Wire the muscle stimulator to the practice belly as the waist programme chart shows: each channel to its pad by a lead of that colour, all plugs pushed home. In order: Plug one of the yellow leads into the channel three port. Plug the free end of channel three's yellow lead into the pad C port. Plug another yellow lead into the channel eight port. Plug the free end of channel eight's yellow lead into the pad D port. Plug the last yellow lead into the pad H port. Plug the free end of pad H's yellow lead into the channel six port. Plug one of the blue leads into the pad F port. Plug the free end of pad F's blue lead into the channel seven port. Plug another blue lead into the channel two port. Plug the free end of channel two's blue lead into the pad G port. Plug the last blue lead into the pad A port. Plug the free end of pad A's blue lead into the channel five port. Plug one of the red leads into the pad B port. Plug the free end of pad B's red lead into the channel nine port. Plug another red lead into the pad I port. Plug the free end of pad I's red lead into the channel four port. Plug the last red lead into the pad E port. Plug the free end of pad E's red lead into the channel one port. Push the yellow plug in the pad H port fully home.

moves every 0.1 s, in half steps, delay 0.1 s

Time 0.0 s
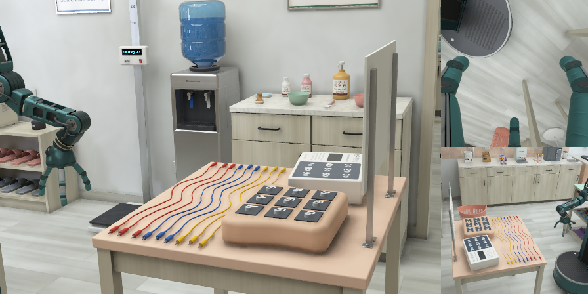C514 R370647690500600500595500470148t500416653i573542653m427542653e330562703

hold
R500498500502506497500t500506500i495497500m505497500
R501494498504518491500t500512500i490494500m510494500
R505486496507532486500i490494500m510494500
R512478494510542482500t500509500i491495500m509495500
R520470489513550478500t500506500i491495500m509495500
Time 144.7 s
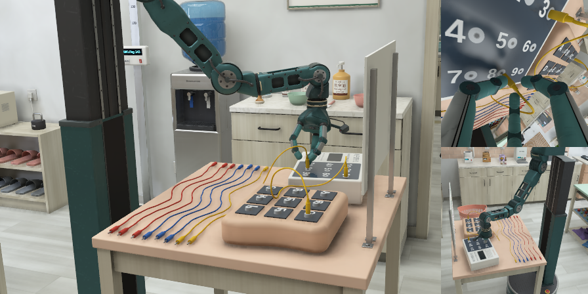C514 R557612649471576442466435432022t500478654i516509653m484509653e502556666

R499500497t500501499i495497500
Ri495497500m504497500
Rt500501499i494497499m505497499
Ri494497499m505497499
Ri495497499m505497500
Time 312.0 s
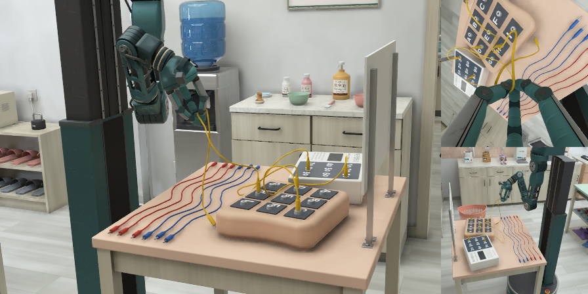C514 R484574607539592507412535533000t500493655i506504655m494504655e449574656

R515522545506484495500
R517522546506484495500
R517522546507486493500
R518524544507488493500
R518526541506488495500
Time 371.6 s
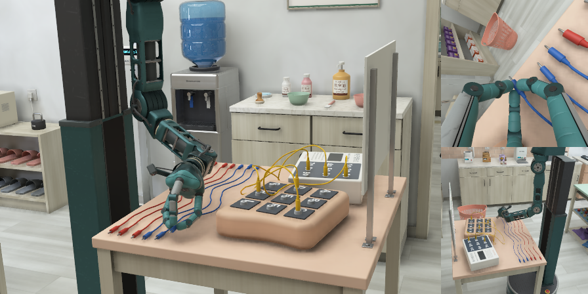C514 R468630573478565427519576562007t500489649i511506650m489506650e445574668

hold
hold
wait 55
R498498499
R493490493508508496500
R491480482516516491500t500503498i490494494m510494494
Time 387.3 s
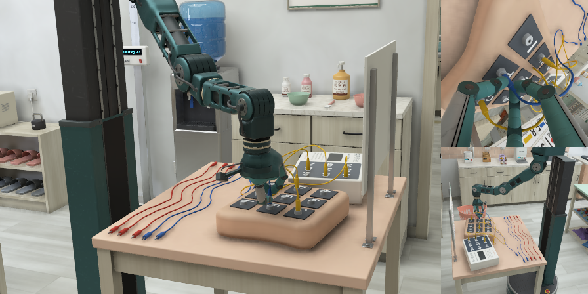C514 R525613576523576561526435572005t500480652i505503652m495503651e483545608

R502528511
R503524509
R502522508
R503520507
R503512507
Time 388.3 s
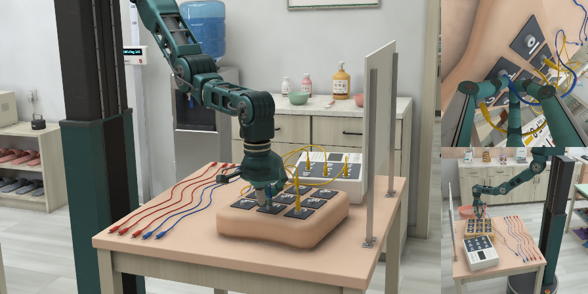C514 R525614576523576561526435572005t500480652i506503652m495503651e483546609

Rt500507498i498499497m501500497
Rt500502500i509505500m491505500
Rt500501501i511506501m489506501
Rt500501501i511506501m489506502
R502502508i506504501m494504501
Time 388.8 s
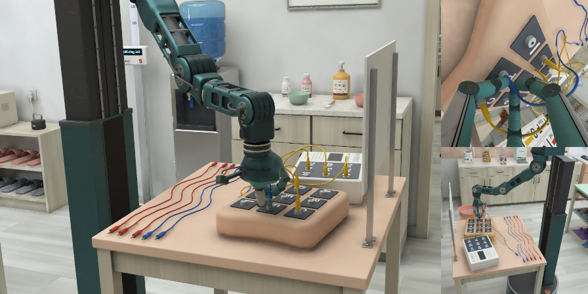C514 R525614576523576561526435572016t500481652i513508652m487508651e483546609

R498486496i502501500m498501501
R493466483i499500500
R489450470501510498500
R488442468501524496500
R498430482504540488500
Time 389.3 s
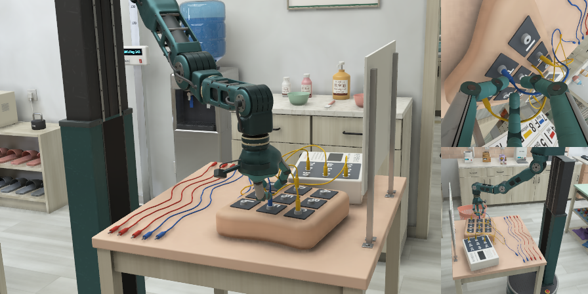C514 R524607571526575560529434570022t500481653i517510652m483510653e481544606

R515420503511552481500
R533428537520560475500
R549446570525562471500
R554470598533562474500
R554488615538560477500
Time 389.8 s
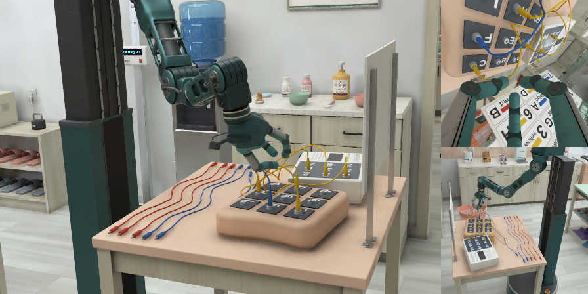C514 R532589579567559545543420541021t500481653i516509652m483510653e472559620

R547500625543556484500
R541504631546554490500
R531506634550550498500
R523508635554546503500
R513512636557542513500
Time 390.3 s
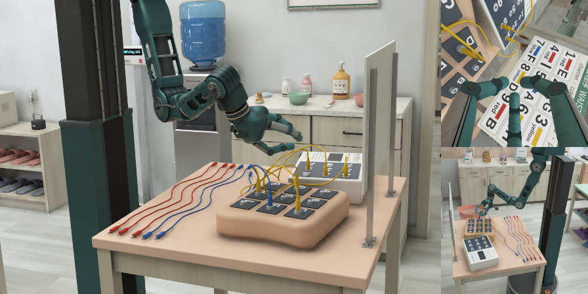C514 R543588611589540523544411484021t500481653i516509652m483510653e461572648

R504516634560538519500
R494524627559534527500
R487532620559528534500
R480540610559524538500
R472546600558520543500
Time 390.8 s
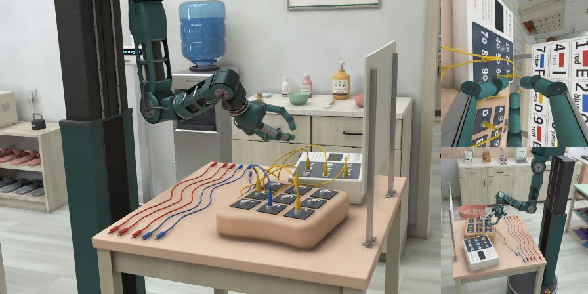C514 R542594644585551517546445430021t500481653i516509652m483510653e451574662

R467552589557518547500
R464556580555516550500
R458558571551514553500
R456558564551514553500
R454556556550514554500
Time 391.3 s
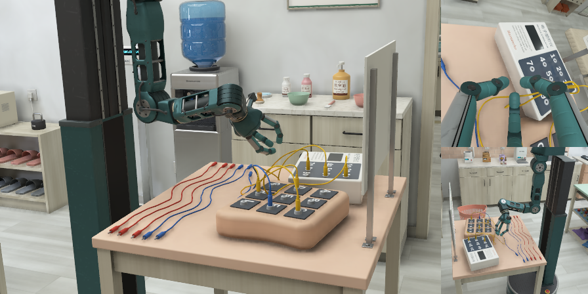C514 R532609666561572534543506410021t500481653i516509652m483510653e448574664

R454554553548512553500
R457550548547512555500
R459546545546512556500
R468540539543510554500
R477536533539510549500
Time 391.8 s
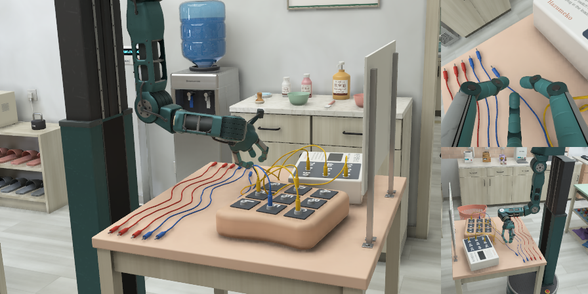C514 R519623680528573562515560422021t500481653i516509652m483510653e451574663

R490530525532510542500
R497524518523508533500
R500514510512504521500
R501506503504502508500
R500500500
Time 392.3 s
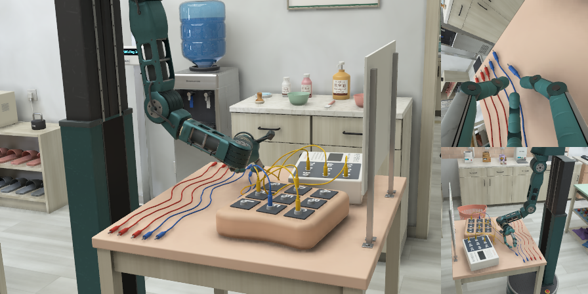C514 R517629686512564576489577437021t500481653i516509652m483510653e457574659

hold
R501500503
R504504522
R509510550
R508520562
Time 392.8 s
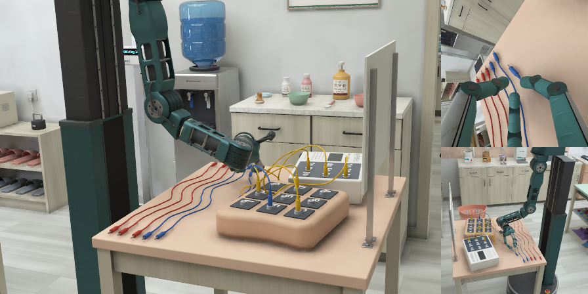C514 R517629689512564576489577437021t500481653i516509652m483510653e456574660

R506528558499502497500
R504528537
R503522514
R503516499
R501514498
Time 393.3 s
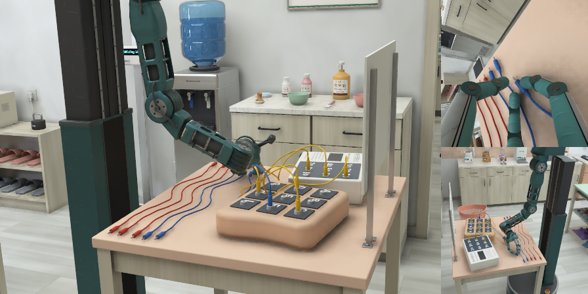C514 R519635699513564575490577436021t500481653i516509652m483510653e458574661

R500512500
R502512501
R502512501
Rt500502500i500500501m500500501
Rt500503499i498499500m501499500
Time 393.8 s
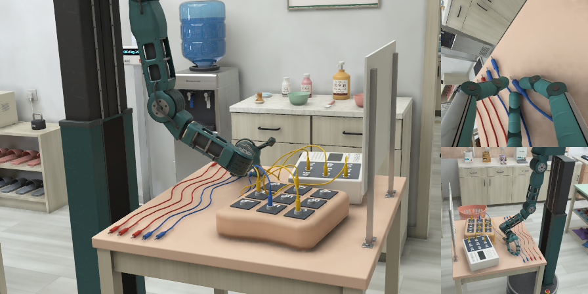C514 R518636699514564576490577437019t500481653i515509652m486508652e459574660

R502512501t500507497i494497497m506497497
R502512501t500509496i491495495m509495495
R502512501i493496497m507496497
Ri493496497m507496497
R502512501t500501500i494497498m506497498
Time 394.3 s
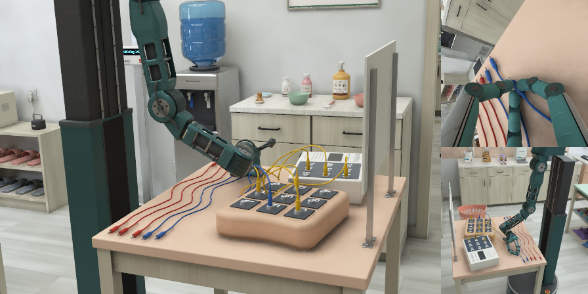C514 R518637699513564576490577437006t500491649i511506650m489506650e459574660

Rt500501500i493496497m507496497
R503514502t500502499i492495496m508495496
hold
Rt500502499
R502508501t500501500
R502498501
R503488502
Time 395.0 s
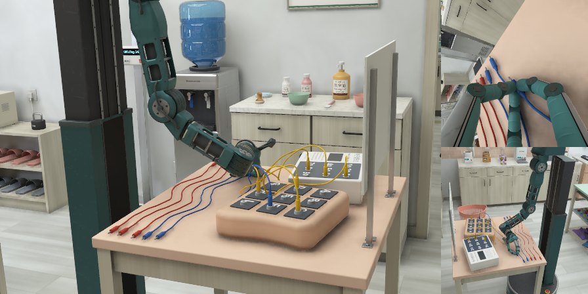C514 R518637699514564576489577437004t500494648i511506650m490506650e459574661

R502480501i491495496m509495496
R499470502t500501500
R497464501
R498474499i491495495
R500490500
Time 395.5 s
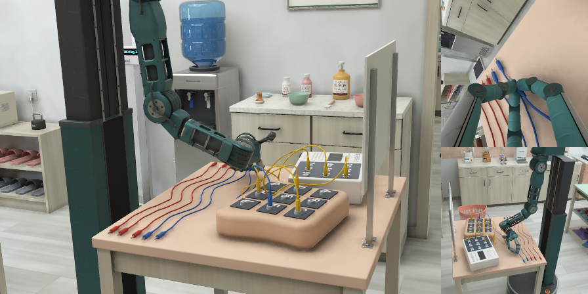C514 R519630699514564575490576436004t500494648i511506651m490506651e454574662

hold
hold
hold
hold
R507506493
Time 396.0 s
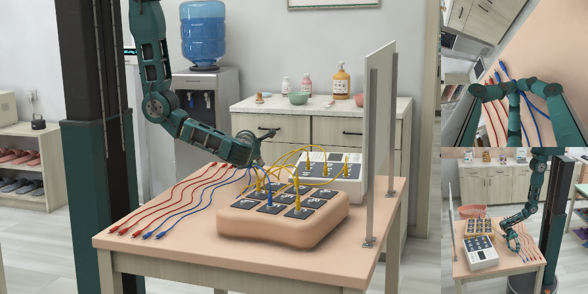C514 R519630699514564575490577437003t500494648i511506651m490506651e454574662

R519514486
R524516483
R524516483
R515520489
R505522496
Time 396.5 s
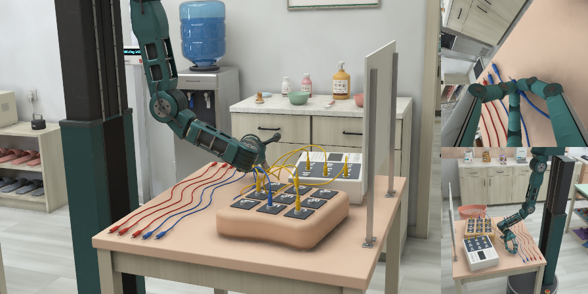C514 R524633696514564576490577437003t500494648i511506651m490506651e463573659

R499518502t500497501i494497497m505497497
R499510502t500491503i501500500m499501500
R500506500t500488504i505503502m495503502
Rt500490503i505503502m494503502
R498506499i505503502m494503502
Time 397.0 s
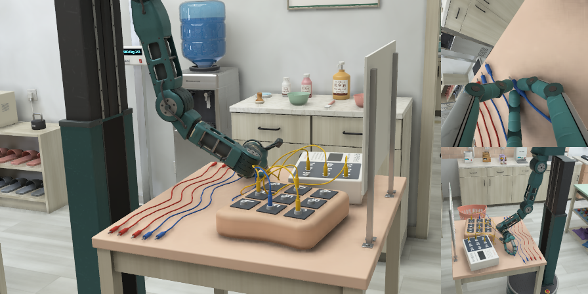C514 R524637696514564576490577437012t500485652i513507651m488507651e465573658

R498508499i505503502m494504502
Ri506503502m493504502
Ri503502501m496502502
R498510499t500501500
Rt500503500i502501501m498501502
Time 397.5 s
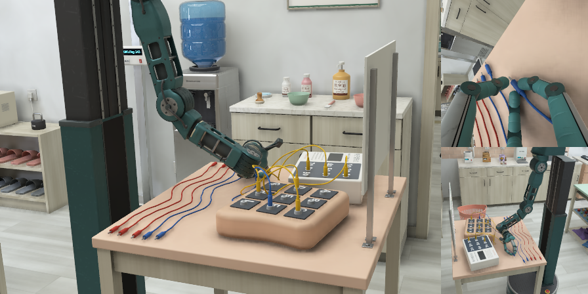C514 R524637696514564576490577437015t500481652i513508651m487507651e465573658

R498512499t500503499i499499500m500500501
Rt500505498i495497498m504498498
R500514500t500507496i491495495m508496495
Rt500504498i495497498m504498498
R499512502t500504498i493496496m506496497
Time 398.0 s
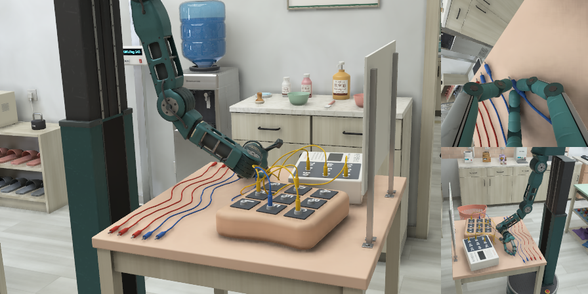C514 R524637695514564576490577437007t500489649i511506650m490506649e466573658

R499514502i492496496m507496497
hold
R499512502
R499506502
R499496502
R499486502
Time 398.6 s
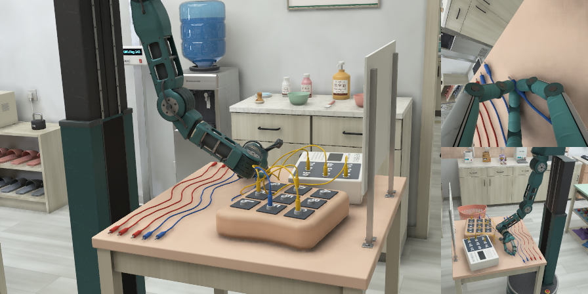C514 R524637695514564575490577437006t500491649i511506650m490506650e465573658

R499476502m507496496
R497468501
R497466501
R500478500
R500492500
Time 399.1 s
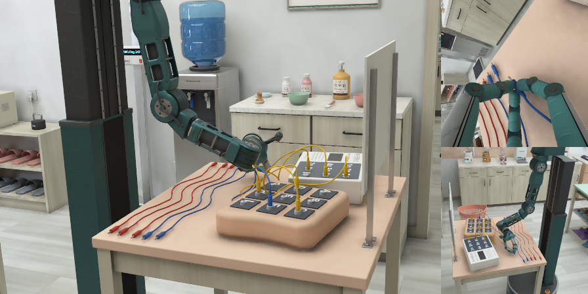C514 R524630696514565575490576436006t500491649i511506650m489506650e460574660

hold
hold
hold
hold
hold
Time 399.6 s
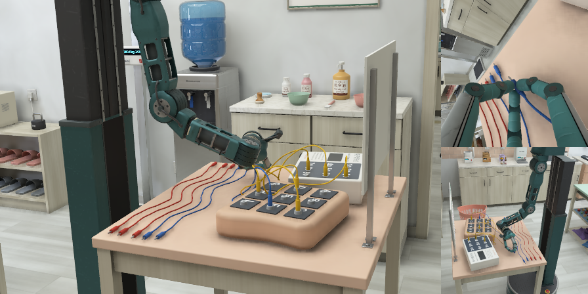C514 R523630696514564575490577437006t500491649i511506650m489506650e460574660

hold
hold
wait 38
R503488495487500501500
R509476487473498503500
R528462466461488507500t500503499i489494494m510494494
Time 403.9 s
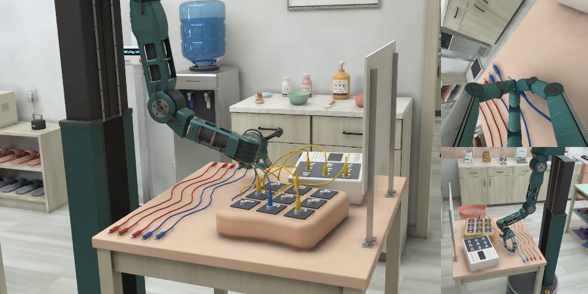C514 R524628694512571569489570430006t500491649i511506650m489506650e457574661

R551454448455480512500t500503498i488493493m511494493
R576448436444478517500
R588446437437480517500
R581444449430488513500m511494494
R565444462428498506500
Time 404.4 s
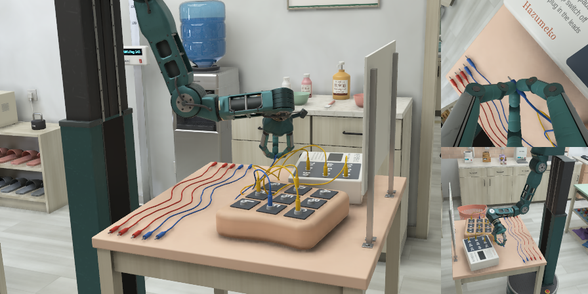C514 R542615678493597525497525403003t500494647i510506650m490506650e480569658

R551444472426506502500
R549446475426508502500
R556454478426510505500
R563464476429510507500
R557484471437508507500
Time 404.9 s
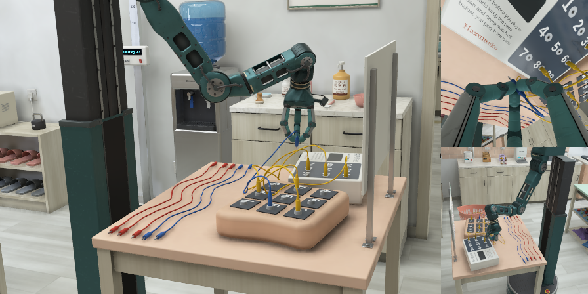C514 R557603670488591461490459409004t500494647i510506650m490506650e498559669

R542506468446506504500
R519524476462502498500
R504534488476500496500
R495542494
R498542496497498498500
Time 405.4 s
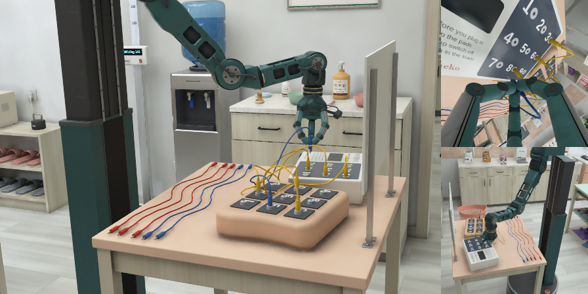C514 R562608664486575435488434426003t500494647i510506650m490506650e503554675

R499530497
hold
hold
hold
hold
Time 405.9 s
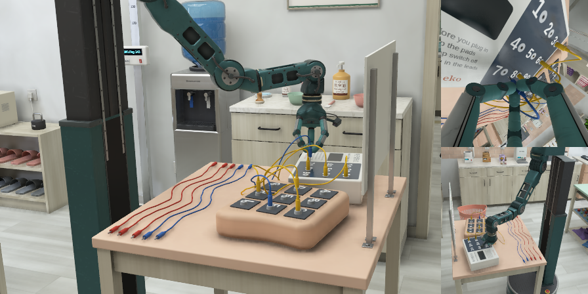C514 R562611664487575435488433426003t500494647i510506650m490506650e503555675

R500500500
hold
hold
hold
hold
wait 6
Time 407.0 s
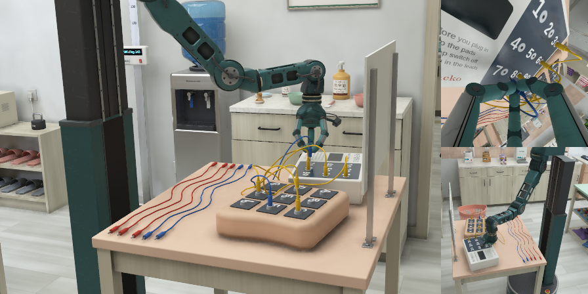C514 R562611664487575435488434426003t500494647i510506650m490506650e503555675

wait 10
R502504501499500502500
R502508504499498502500
R502510504501498503500
R499510502
R500508500500500500500
R500508500
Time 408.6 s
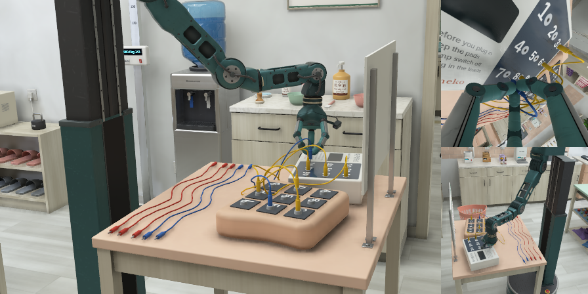C514 R562614665486574435490433426003t500494647i510506650m490506650e504554675

R500508500
hold
R500502500
hold
hold
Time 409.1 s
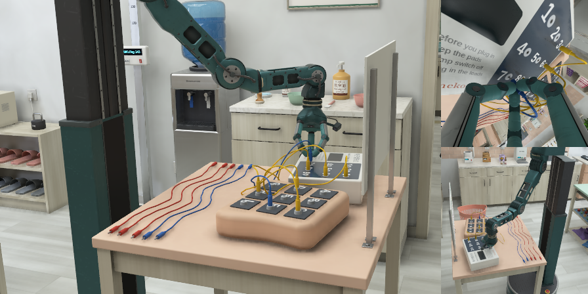C514 R562615665487574434489433426003t500494647i510506650m490506650e504554675

hold
R498504499
R498508499t500502499i487492492m513493492
R499510497i486492492
R499512497
hold
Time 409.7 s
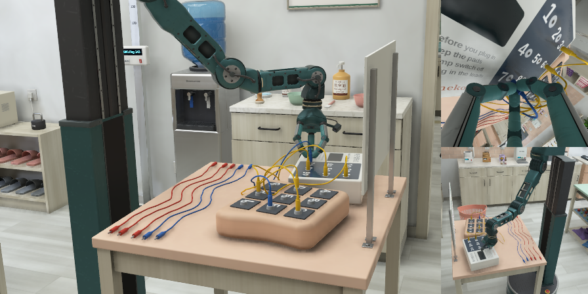C514 R562616664487574434489433426003t500495646i510506650m490506650e504554675

hold
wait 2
Rt500500501i487493493m512493493
Rt500496503i494496497m506497497
R499500494t500487505i504502501m496502501
R498492489501502498500t500485505i508505502m492505502
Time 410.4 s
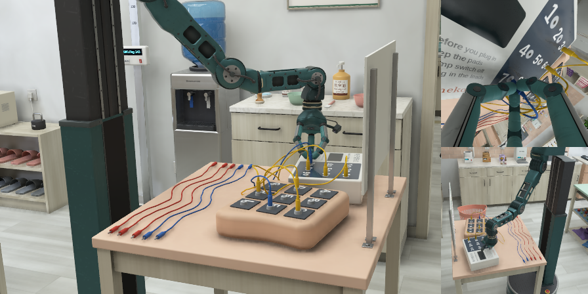C514 R562616664487574434489433426004t500493648i511506650m489506650e504554675

R497484483502504497500i509505503m491505503
R496480481502506494500i507504502m492504502
R497484486t500504501i498499501m502499501
R497492493t500500501
Rt500501499i495497500
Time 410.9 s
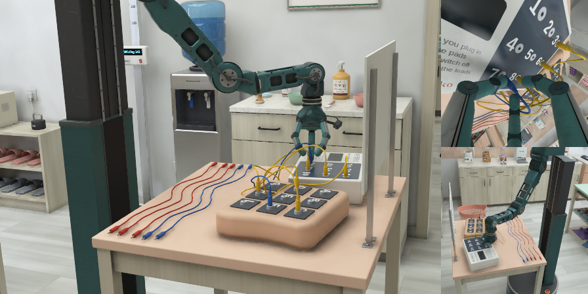C514 R562613661488576436485435426026t500478654i518510653m482510653e501556673

Ri495497500m505497500
Ri495497500m505497500
Ri495497500
Ri495497500m505497500
Rt500501500i495497500m505497500
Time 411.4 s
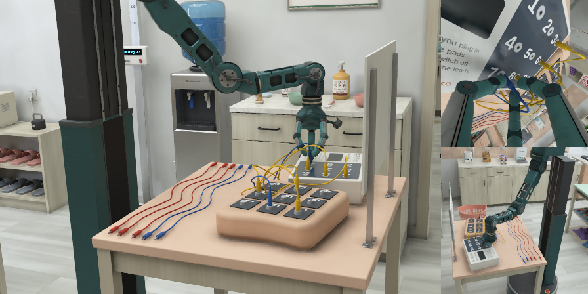C514 R562613661487576436485434426016t500476653i511506653m489506653e501556673

Ri494497500m505497500
Ri495497499m505497499
Rt500507498i493496496m506496496
Rt500509496i492496494m507496494
Rt500511496i491494494m509495494
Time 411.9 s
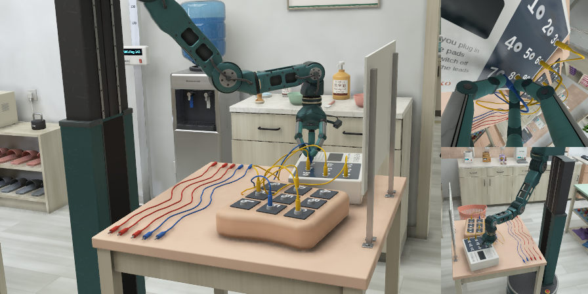C514 R561613661487575436485434426009t500476653i506503653m494504653e501556673

Rt500512496i491494494m509494495
Rt500512496i490494494m510494495
Rt500513495i489493493m511493493
Ri488492492m512492492
Rt500514494i487492491m513492491
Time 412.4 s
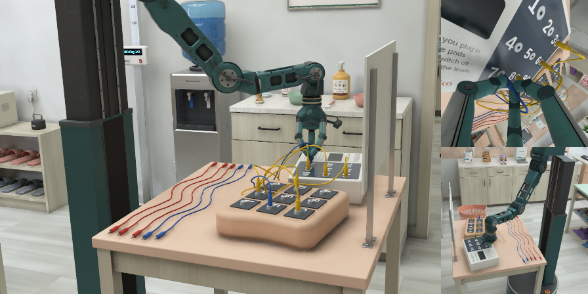C514 R562613661487576436485435426007t500477653i505503652m494503652e501556673

R499502497t500515494i485491490m515492490
R499506494t500516493i484491489m516491489
R499512494i483490488
R497516493t500517493m517490488
R497520493t500517493i482489487
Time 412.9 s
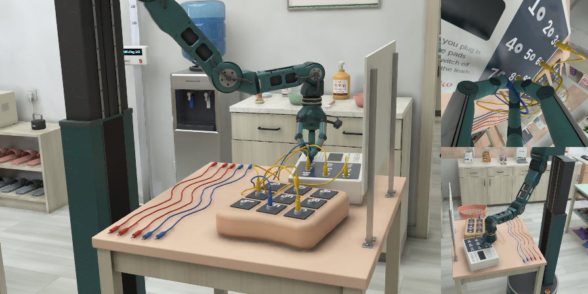C514 R562613661488576436485435426006t500478652i505503652m495503652e502556673

R497524491
R497528491
R497522491
R497522493
R497518493
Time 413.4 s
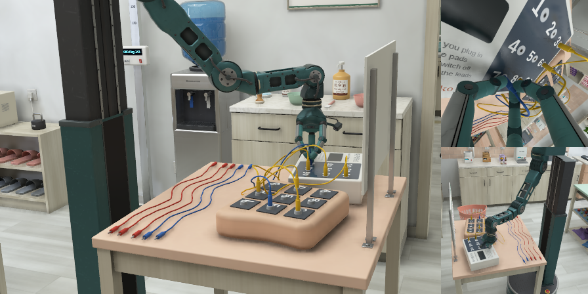C514 R562615661488576436485435426005t500478652i505503652m495503652e502556673

R497510493
R497506493
hold
hold
Rt500514494i486492490m514492490
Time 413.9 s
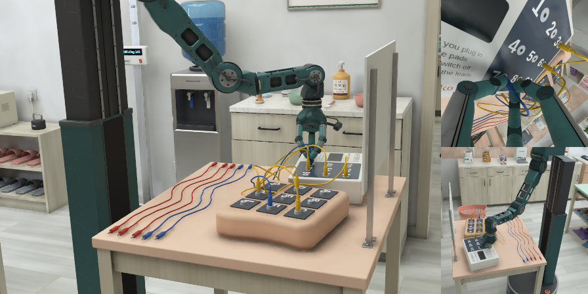C514 R562615661488576436485435426005t500478652i504502652m495503652e501556673

Rt500505498i494497497m506497497
Rt500499500i501500500m499500500
Rt500499500m499501500
Rt500499500i502501500m498501500
Rt500498500i502501500m498501500
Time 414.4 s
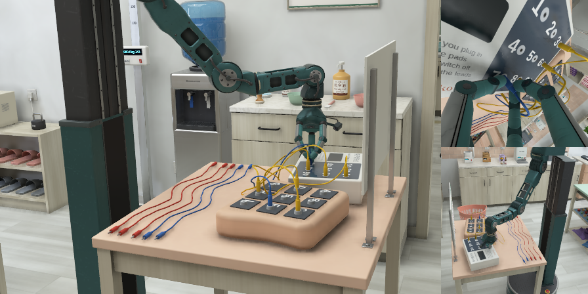C514 R562615661488576436485435426009t500476652i506504652m493504652e501556673

Rt500497500
R498504496i502501499m498501499
R498500499i501500499
R500484510
R505464525500500500500m500500501
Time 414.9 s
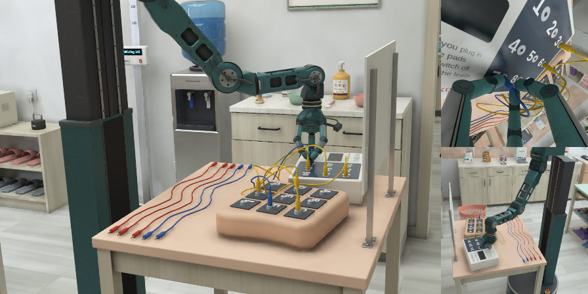C514 R561614661487575436485434426014t500473652i508505651m491505651e501556673

R504452544508500496500i501501501m499500501
R493454559518498491500t500502500i503501500m498501500
R474472577533500491500t500504500i508505501m494504500
R453498592545500492500t500505500i507504500
R439528592557500491500t500505500
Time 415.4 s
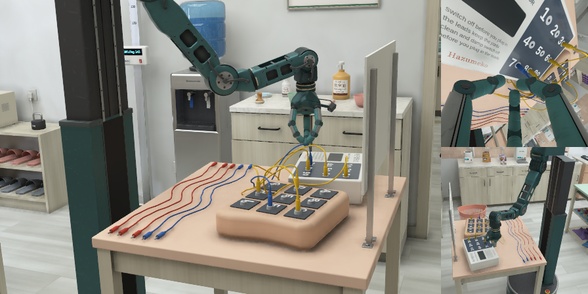C514 R557606679493588454482453413021t500476652i514508652m486508652e495560675

R430552580567500488500t500504500i502501500
R420562569570502487500t500503500
R414562564570504487500
R400552560571508486500
R392542554568514486500
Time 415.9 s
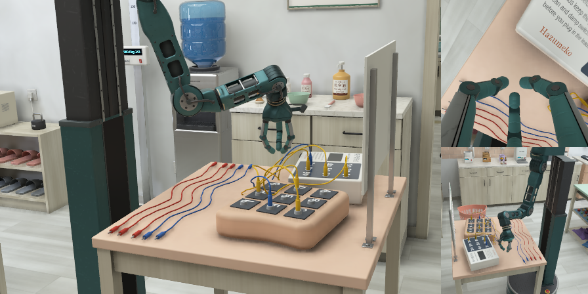C514 R536620700504599513478513403021t500481652i516509652m484509652e465573666

R393528550562518485500
R402520546553520483500
R431514533542520485500
R462512520531518490500
R486508510518512495500
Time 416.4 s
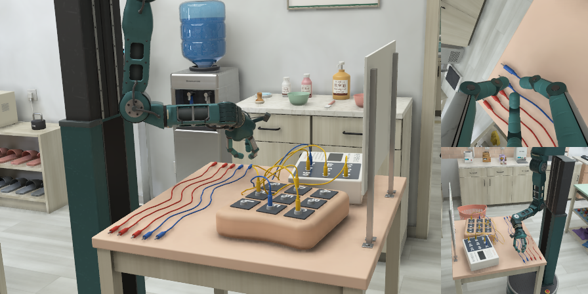C514 R515625711521583551468555423021t500481652i516509652m484509652e433573662

R496506502
hold
R500502500500500500500
R500500500
R501500503
